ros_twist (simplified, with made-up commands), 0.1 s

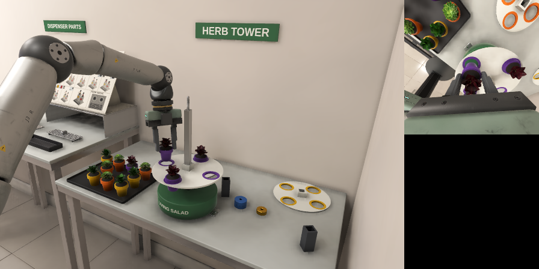R 638 47 190, -13 -16 -98, 79 -61 0, 45. Base. Camera -58 -470 560, 82 45 -35, 49 -87 2

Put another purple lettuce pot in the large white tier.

twist: {linear: {x: -0.006, y: -0.005, z: -0.095}, angular: {x: 0.00, y: 0.00, z: 0.00}}
gripper: {position: 0.041}
cmd_vel: {linear: {x: 0.000, y: 0.000}, angular: {z: 0.00}}
